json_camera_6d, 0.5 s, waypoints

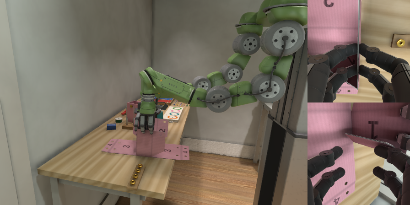R -68 150 1008, -14 85 -51, -9 -52 -85, 45, tips 18 -31 146, 18 31 147, -18 30 147, -18 -30 146. L -29 134 925, -3 97 25, -16 24 -96, 0, tips 19 5 145, 18 -6 146, -18 -6 145, -18 5 145. Base. Camera 487, 2 -97 -25
{"right": {"position": [-0.068, 0.150, 1.008], "rotation": [0.987, 0.073, -0.146, -0.087, -0.523, -0.848], "gripper": 0.045, "thumb": [0.018, -0.031, 0.146], "index": [0.018, 0.031, 0.147], "middle": [-0.018, 0.030, 0.147], "ring": [-0.018, -0.030, 0.146]}, "left": {"position": [-0.029, 0.134, 0.925], "rotation": [0.987, 0.065, -0.145, -0.157, 0.241, -0.958], "gripper": 0.000, "thumb": [0.019, 0.005, 0.145], "index": [0.018, -0.006, 0.146], "middle": [-0.018, -0.006, 0.145], "ring": [-0.018, 0.005, 0.145]}, "base": [0.000, 0.000, 0.000]}

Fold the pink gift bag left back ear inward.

{"right": {"position": [-0.116, 0.142, 1.014], "rotation": [0.979, 0.161, -0.125, -0.033, -0.480, -0.877], "gripper": 0.047, "thumb": [0.018, -0.031, 0.146], "index": [0.018, 0.032, 0.147], "middle": [-0.018, 0.031, 0.147], "ring": [-0.018, -0.031, 0.146]}, "left": {"position": [-0.028, 0.138, 0.925], "rotation": [0.987, 0.061, -0.146, -0.156, 0.243, -0.957], "gripper": 0.000, "thumb": [0.019, -0.024, 0.126], "index": [0.018, 0.035, 0.112], "middle": [-0.018, 0.033, 0.115], "ring": [-0.018, -0.033, 0.117]}, "base": [0.000, 0.000, 0.000]}
